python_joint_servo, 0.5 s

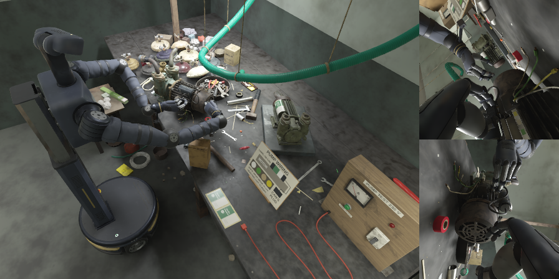R joints 56 16 -40 32 122 -63 -156, 739 -104 882, 74 49 -46, -43 87 25, 56, tips 15 11 124, 24 82 126, 7 82 125, -10 41 66, -22 39 60. L joints 69 23 -119 97 -40 -75 38, 606 49 893, 94 35 0, -35 94 -8, 16, tips 15 -30 124, 24 -60 125, 7 -62 124, -10 -43 56, -22 -42 51. Torso joints 689. Base. Camera 33 -1117 1932, 37 57 -73, 83 -55 0
right.servo_j([0.980, 0.288, -0.701, 0.567, 2.137, -1.104, -2.715])
right.gripper.move(0.056)
right.move_thumb(0.015, 0.011, 0.124)
right.move_index(0.024, 0.082, 0.126)
right.move_middle(0.007, 0.082, 0.125)
right.move_ring(-0.010, 0.041, 0.066)
right.move_little(-0.022, 0.039, 0.060)
left.servo_j([1.213, 0.401, -2.075, 1.698, -0.702, -1.310, 0.656])
left.gripper.move(0.016)
left.move_thumb(0.015, -0.030, 0.124)
left.move_index(0.024, -0.060, 0.125)
left.move_middle(0.007, -0.062, 0.124)
left.move_ring(-0.010, -0.043, 0.056)
left.move_little(-0.022, -0.042, 0.051)
torso.move(0.689)
base.move(0.000, 0.000, 0.000)

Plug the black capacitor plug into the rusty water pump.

right.servo_j([0.982, 0.286, -0.700, 0.560, 2.138, -1.107, -2.719])
right.gripper.move(0.057)
right.move_index(0.024, 0.083, 0.125)
right.move_middle(0.007, 0.083, 0.125)
right.move_ring(-0.010, 0.040, 0.065)
right.move_little(-0.021, 0.039, 0.059)
left.servo_j([1.209, 0.395, -2.072, 1.677, -0.705, -1.300, 0.664])
left.gripper.move(0.001)
left.move_thumb(0.013, -0.065, 0.108)
left.move_index(0.021, -0.045, 0.119)
left.move_middle(0.006, -0.048, 0.118)
left.move_ring(-0.010, -0.044, 0.055)
left.move_little(-0.021, -0.042, 0.051)
